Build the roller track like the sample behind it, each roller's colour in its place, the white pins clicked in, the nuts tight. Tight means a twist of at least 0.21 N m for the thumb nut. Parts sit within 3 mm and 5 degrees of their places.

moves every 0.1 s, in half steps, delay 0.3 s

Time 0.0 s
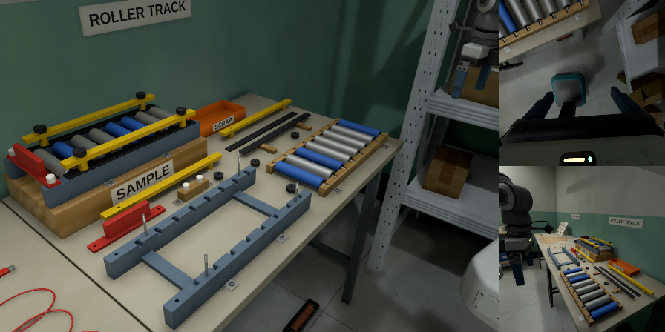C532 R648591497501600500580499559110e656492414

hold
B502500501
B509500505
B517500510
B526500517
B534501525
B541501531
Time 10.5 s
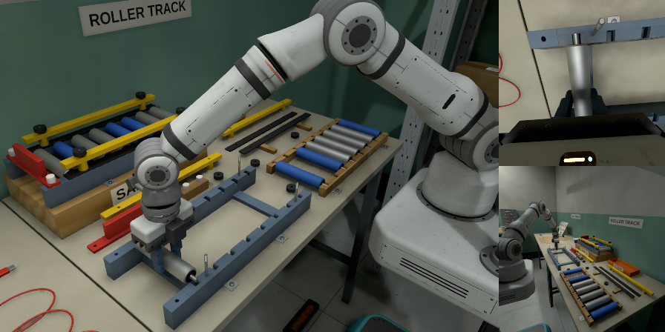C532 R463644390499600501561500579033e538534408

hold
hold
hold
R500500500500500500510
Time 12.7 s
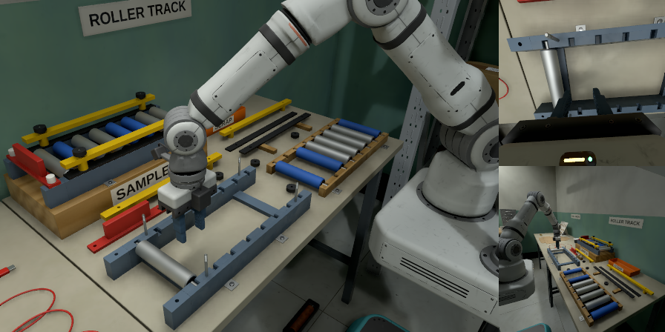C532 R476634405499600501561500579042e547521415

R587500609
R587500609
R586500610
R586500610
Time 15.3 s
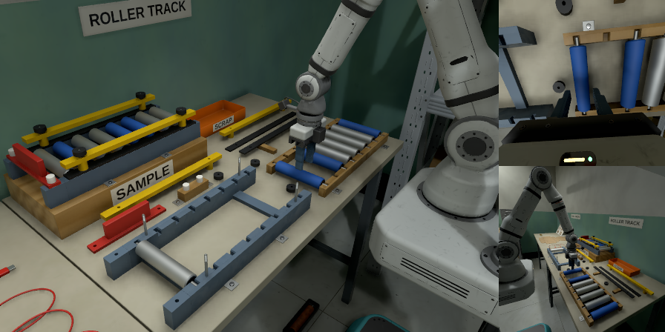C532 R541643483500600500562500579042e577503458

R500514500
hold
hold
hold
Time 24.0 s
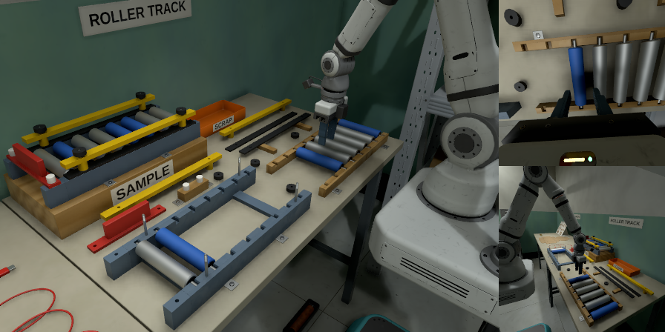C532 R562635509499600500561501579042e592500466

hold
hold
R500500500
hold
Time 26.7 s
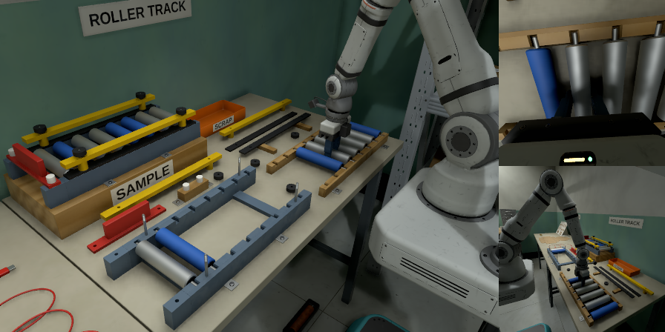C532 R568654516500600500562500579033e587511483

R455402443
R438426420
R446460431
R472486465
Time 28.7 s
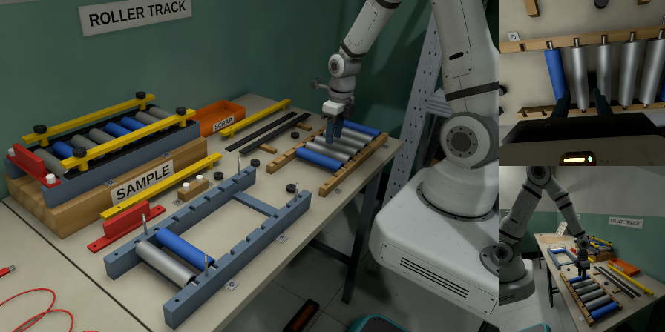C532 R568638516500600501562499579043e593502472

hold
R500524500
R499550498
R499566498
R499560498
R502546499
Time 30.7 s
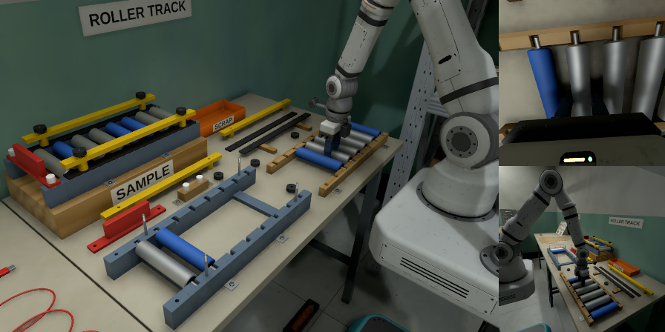C532 R567653516499600501562499579033e587510483

R500466500
R498432496
R490398485
R477390467
R456400444
R439424422
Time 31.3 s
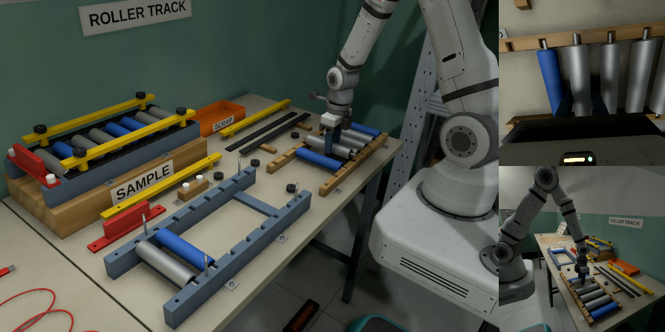C532 R567645516500600501562499579033e589507478

R426454406
R420474400
R418490397
R417496395
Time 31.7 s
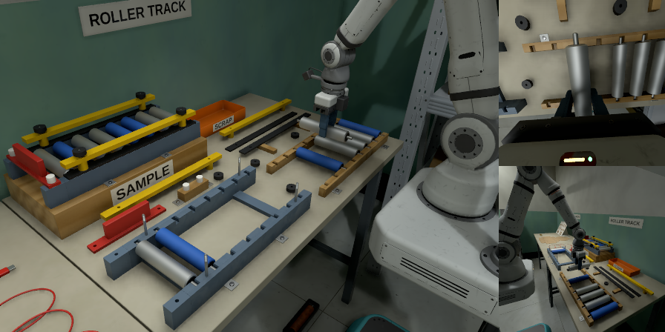C532 R557627504500600502562499579033e595497460

R418500392
R416500393
R417502395
R417502395
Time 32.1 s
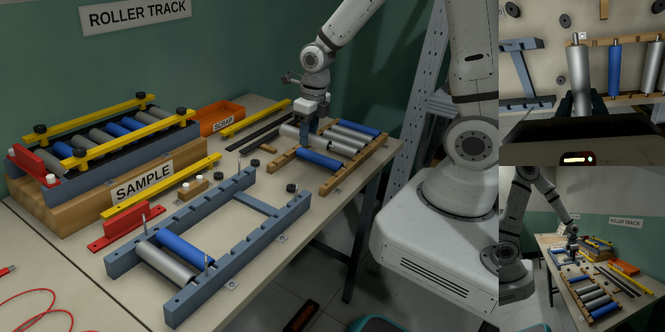C532 R541625484500600502562499579033e591495450

R417500395
R416500393
R416502393
R417502395
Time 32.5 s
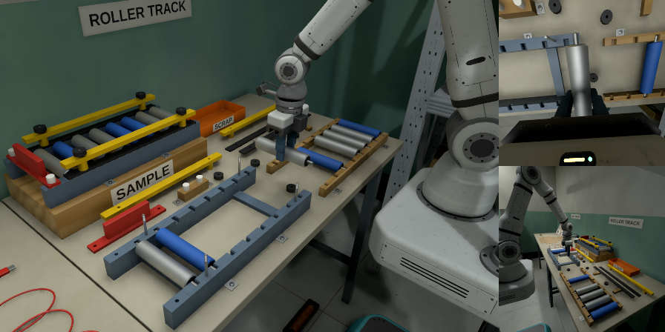C532 R524625463500600502562499579033e583496443

R417502395
R417500395
R416504393
R416508396
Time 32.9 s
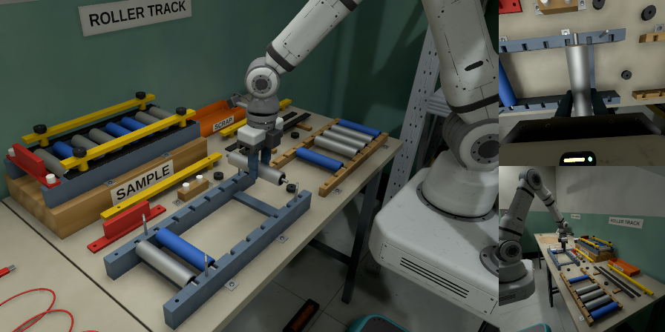C532 R507624442500600502562499579033e573500435

R421524402
R430542410
R451560436
R468568463
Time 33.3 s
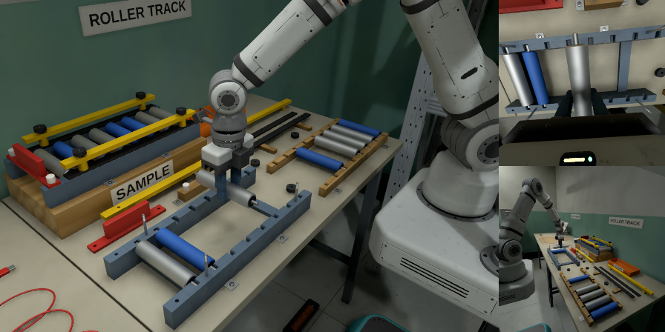C532 R489625422500600501562499579033e562506426

R487558484
R494540494
R499518498
R501506502
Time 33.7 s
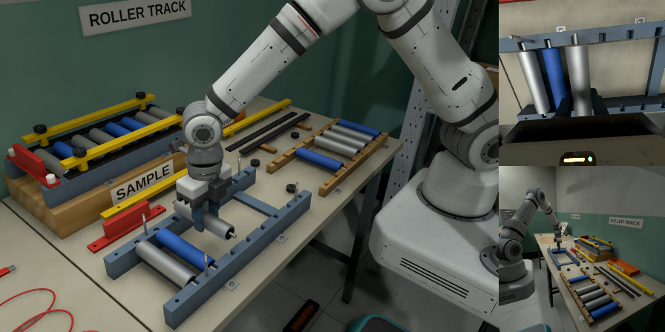C532 R480637411499600501562499579033e551516419

hold
hold
R500498500
hold
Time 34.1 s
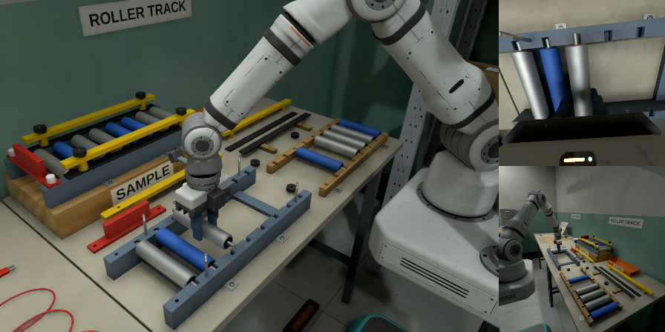C532 R480641410499600501562500579033e548519419

hold
R498510501
R498522501501500502500
R498530501
R500526500
R501520502
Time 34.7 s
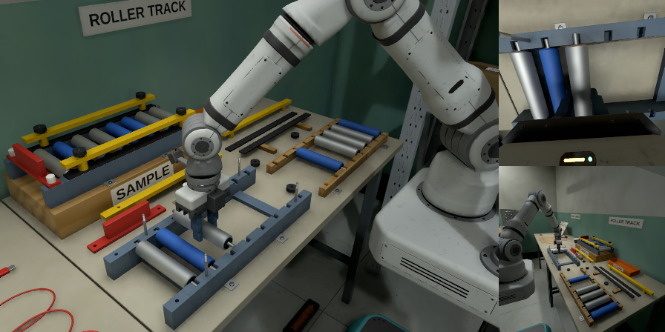C532 R480642410499600501562500579033e547520419

R500516500
R500508500
hold
hold
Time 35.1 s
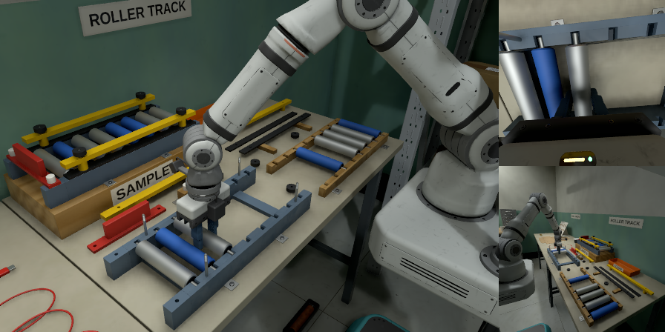C532 R479647411498600501562500579033e545522418

R500500500500500500510
R500500500500500500509
hold
hold
hold
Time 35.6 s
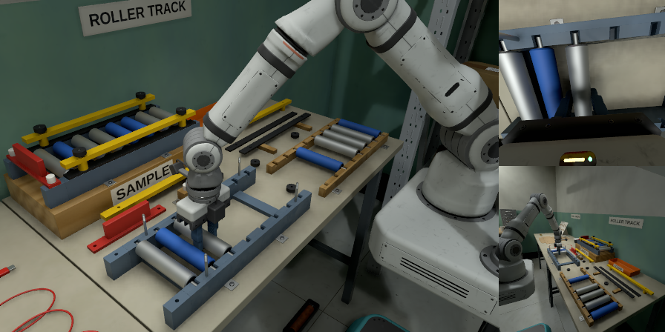C532 R479648410499600501562500579034e544523418

hold
R500468500
R506436506
R527424533
R554440566
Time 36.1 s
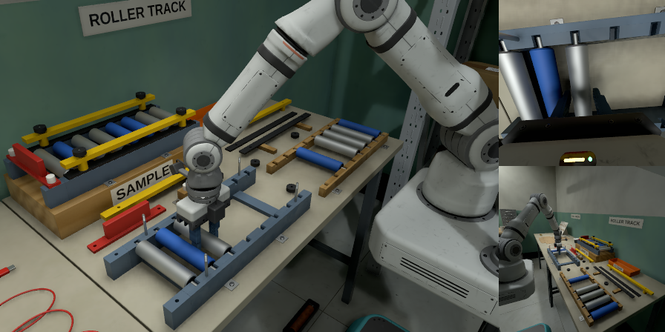C532 R479648410498600501562500579042e544523418

R570466590
R577486599
R582500603
R580500604
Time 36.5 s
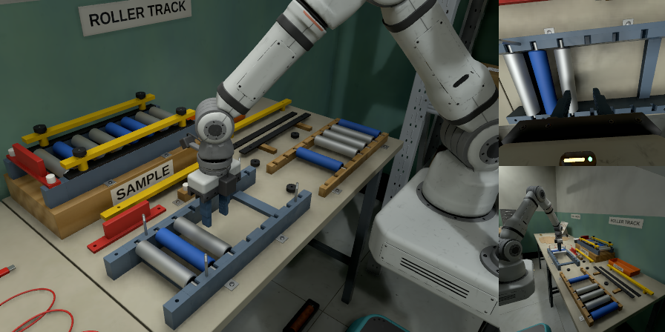C532 R486635419498600501562500579042e553514422

R580500604
R581500602
R582500603
R582500603
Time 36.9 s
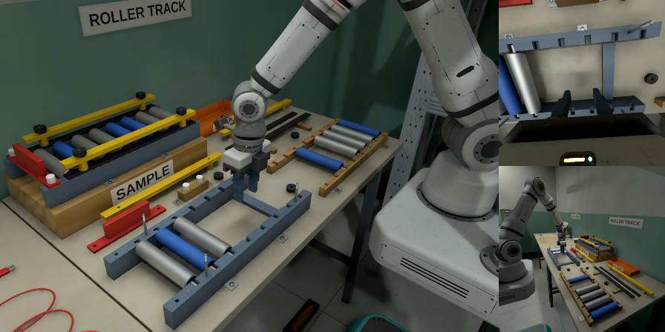C532 R503634439498600501562500579042e563506432

R580500604
R579500603
R580498604
R580500604
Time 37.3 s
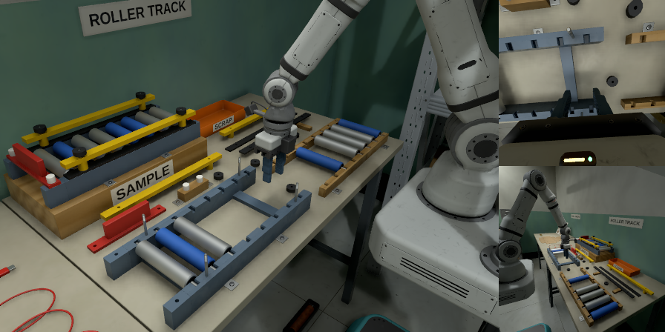C532 R520635459498600501562500579042e572501442

R580500604501500497500
R580500604
R580500604
R581500606
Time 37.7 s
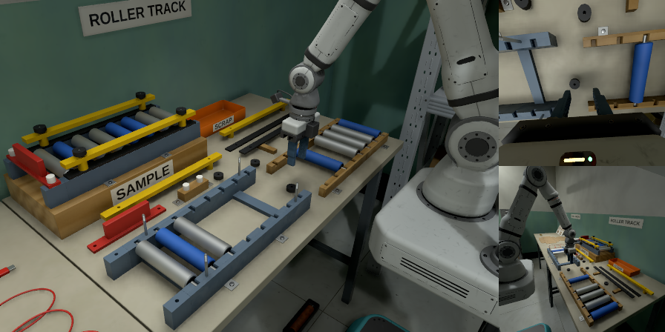C532 R537634480498600501562501579042e581499451

R581500606
R580500604
R578500601
R574502598
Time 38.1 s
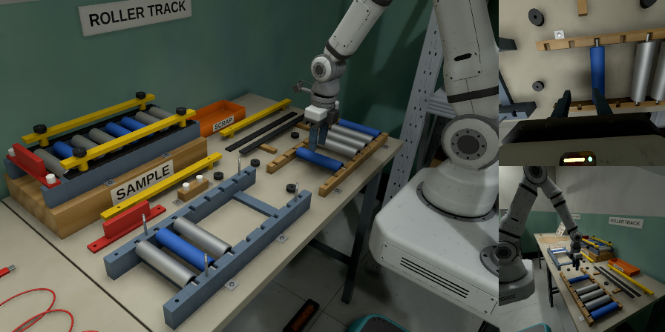C532 R554634500499600501562500579042e588499460

R563506586
R552510570
R532516546
R518520524
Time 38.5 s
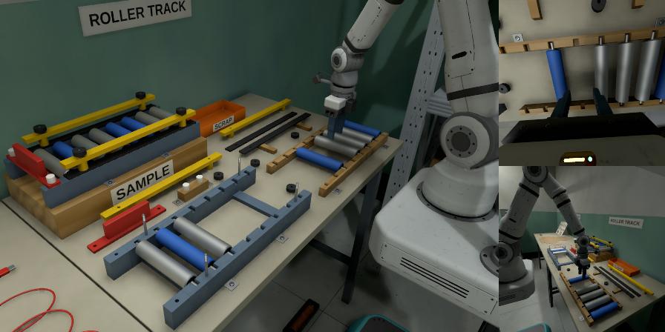C532 R570635519499600501562500579042e595500470

R505516509
R501506502500500500500
hold
hold
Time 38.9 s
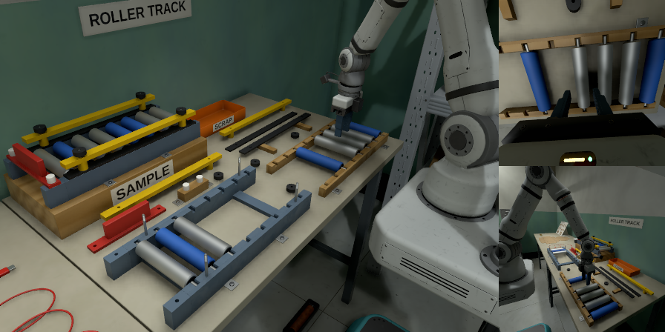C532 R576638527500600501562500579042e598503477

hold
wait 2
R500524500
R498550501
R498566501
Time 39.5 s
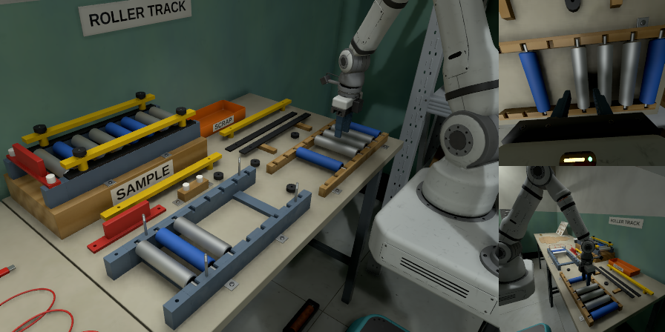C532 R576638527499600501562500579042e598504478

R498560501
R501546497
R499530498
R500514500
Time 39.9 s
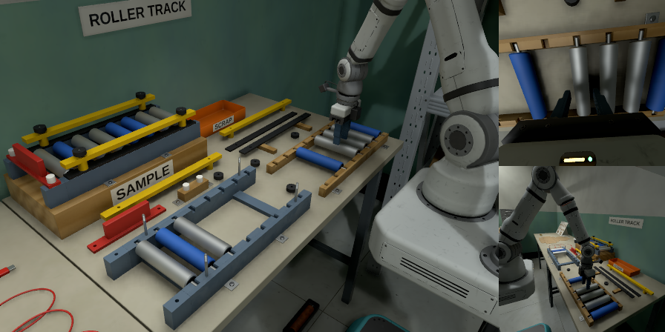C532 R576646527500600501562500579042e595508483

R500504500
hold
hold
hold
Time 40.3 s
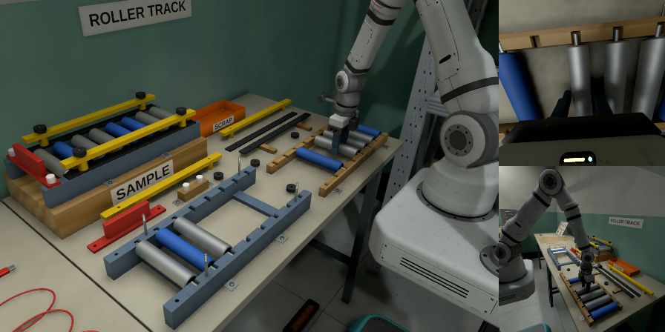C532 R576653527499600501562500579042e593512488

R500498500499500498482
hold
R500500500
hold
hold
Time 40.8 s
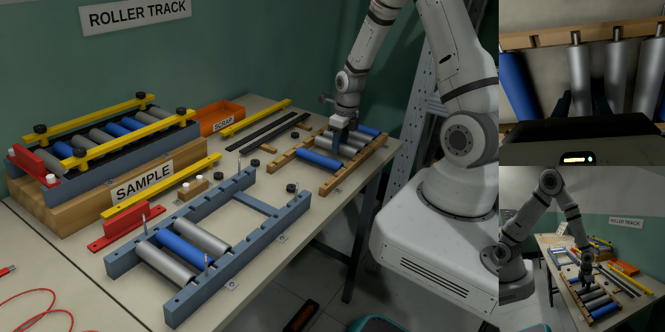C532 R576653527500600500562500579042e593512488

hold
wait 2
R500468500
R498432496
R488398486
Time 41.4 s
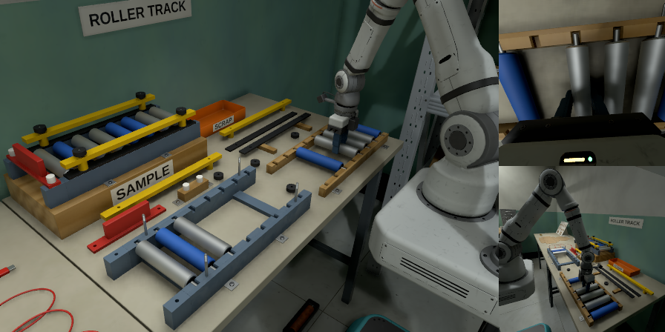C532 R576653527500600500562500579033e593512488

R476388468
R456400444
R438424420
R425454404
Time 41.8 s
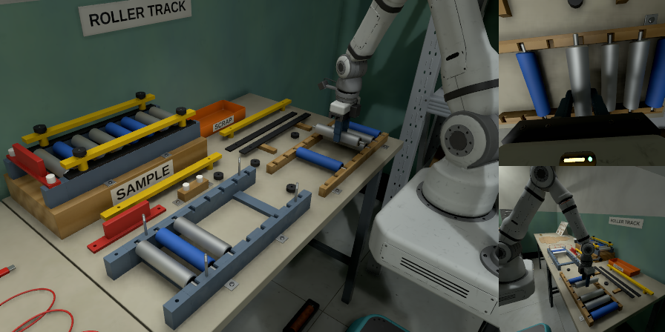C532 R575639525500600501562499579033e596506480

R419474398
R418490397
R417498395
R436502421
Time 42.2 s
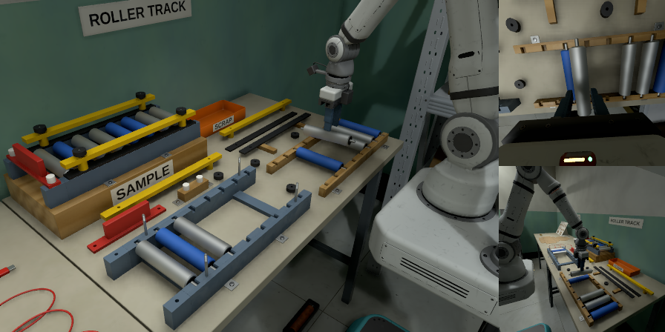C532 R562625510501600501562499579031e597497462

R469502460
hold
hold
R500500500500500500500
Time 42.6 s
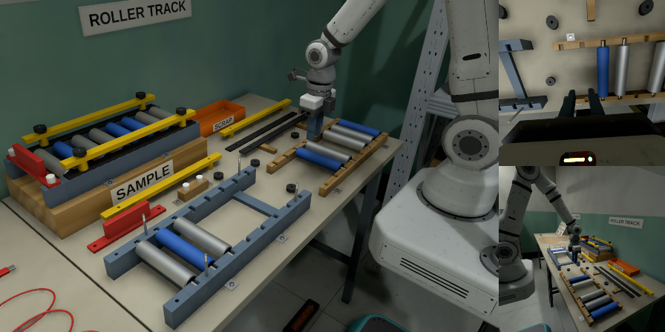C532 R547625492501600501562499579024e592495453

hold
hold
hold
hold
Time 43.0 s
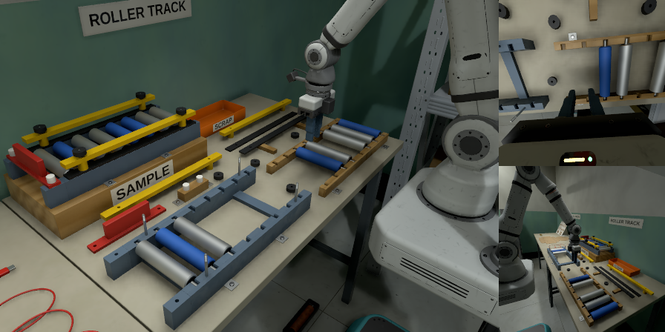C532 R547625492500600501562499579024e592495453

hold
R521512525500500500519
R542528552
R563542577
R569548588
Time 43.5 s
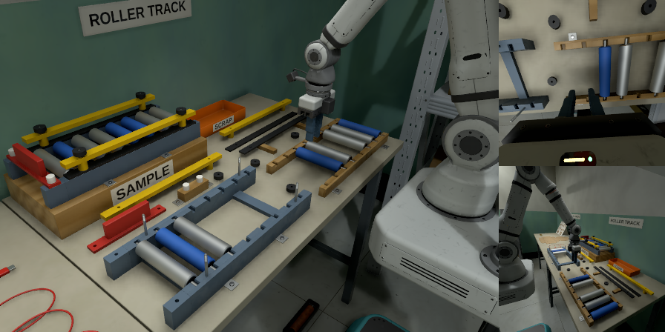C532 R547625492500600501562499579024e592495453

R566544583
R556536569
R540524549
R526516531
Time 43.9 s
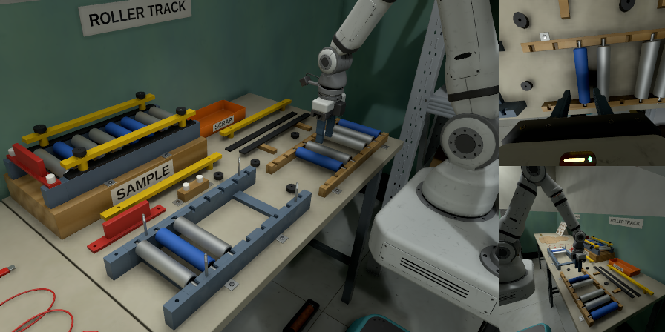C532 R560633507500600500562500579043e592498463

R513508516
hold
hold
hold
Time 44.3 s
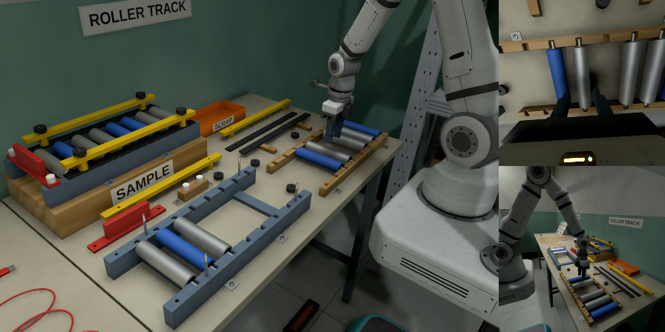C532 R568638516500600500562500579043e593502472

hold
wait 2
R500526500
R498550501
R498566501
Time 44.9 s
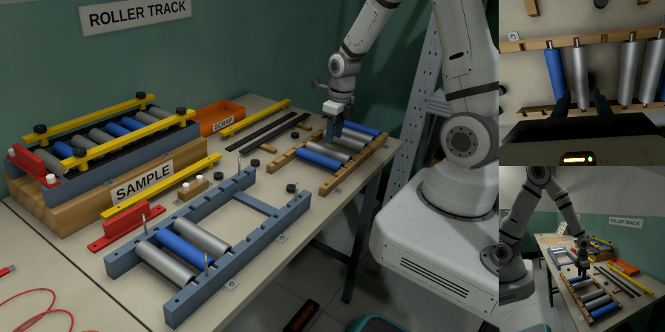C532 R568638516500600501562499579043e593502472

R498560501501500502500
R501546497
R502530499
R500516500
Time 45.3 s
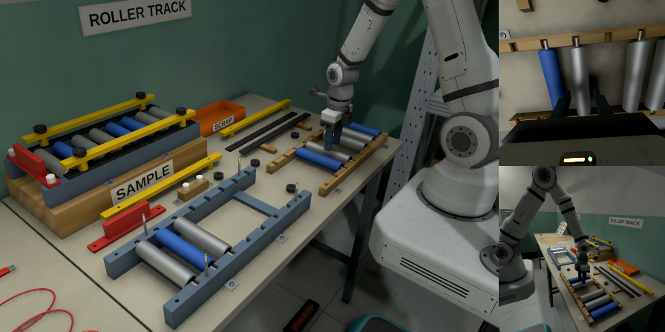C532 R567646517501600500562499579043e590506478

hold
hold
hold
R502498499500500500481
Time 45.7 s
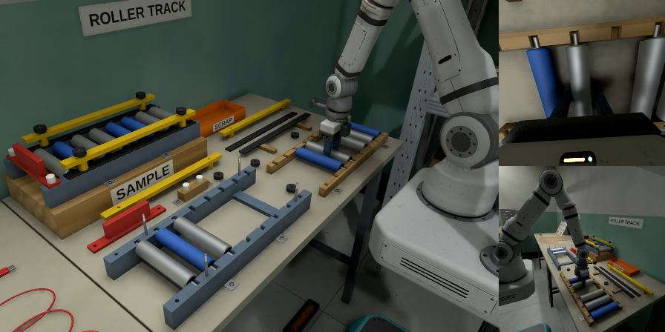C532 R567653516500600501562499579043e587510483

hold
hold
hold
hold
hold
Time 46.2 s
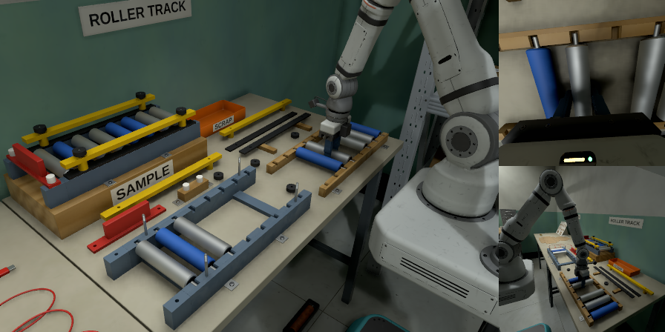C532 R568653516500600501562499579034e587510483

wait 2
R500468500
R496432497
R488398486
R477388467
R456400444
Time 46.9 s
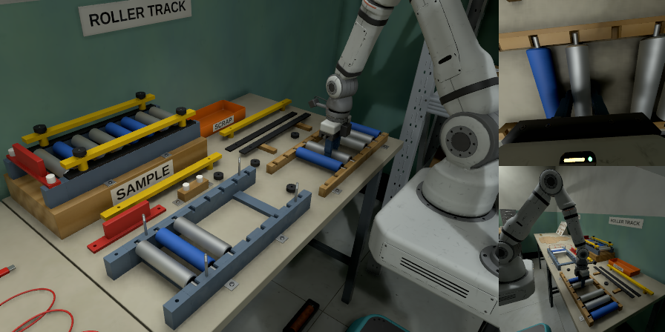C532 R568652516500600501562500579033e588509482

R439424422
R426454406
R421474397
R417490395
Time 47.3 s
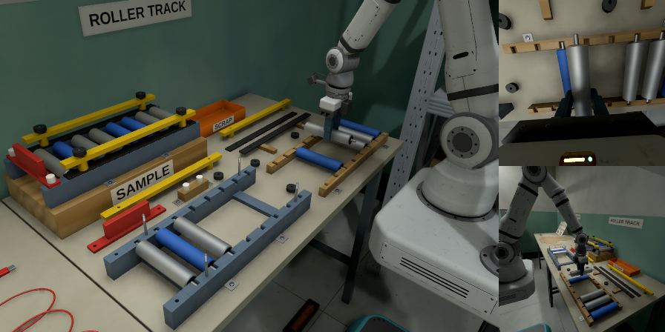C532 R563631511500600501562499579033e594498464

R417496395
R417500395
R417500395
R416500393
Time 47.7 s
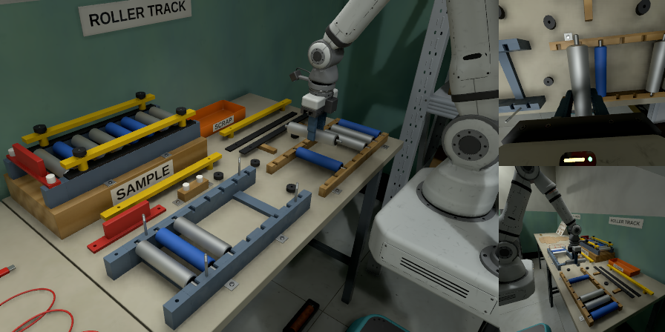C532 R547624491500600502562499579033e592495452

R415502394
R415502394
R417502395
R417500395
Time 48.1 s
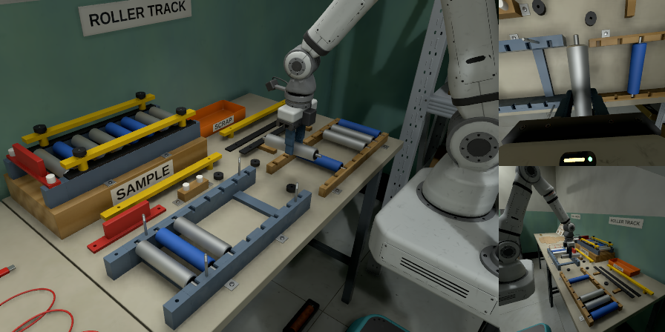C532 R530624471500600502562499579033e585496444

R416502393
R415504394
R416508396
R421522402
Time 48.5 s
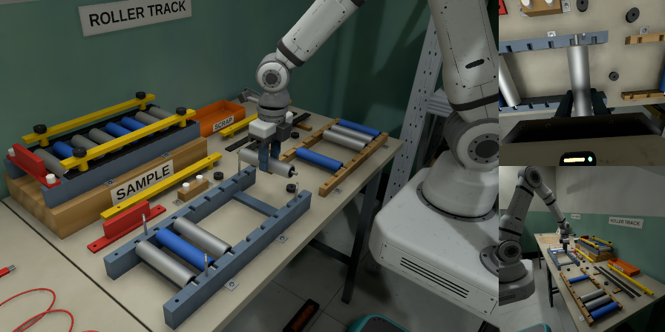C532 R513624450500600502562499579033e576499437

R430542410
R448560435
R467568461
R486558483
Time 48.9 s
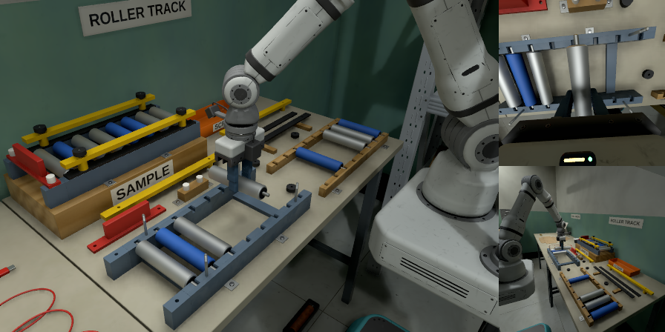C532 R496626430500600501562499579033e564505429

R494540494
R500520500
R501506502
hold
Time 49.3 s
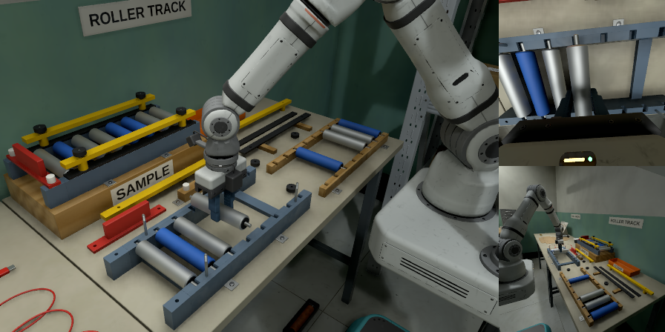C532 R488638421500600501562499579033e553514424

hold
hold
hold
hold
R500490500501500502500
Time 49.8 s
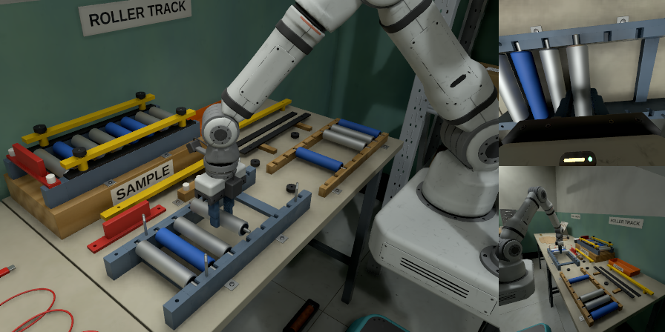C532 R488640421499600501562500579033e552515424

R500482500502500504500
R500488500503500505500
R498500501506500506500
R498506501506500506500
R498504501505498504500
hold
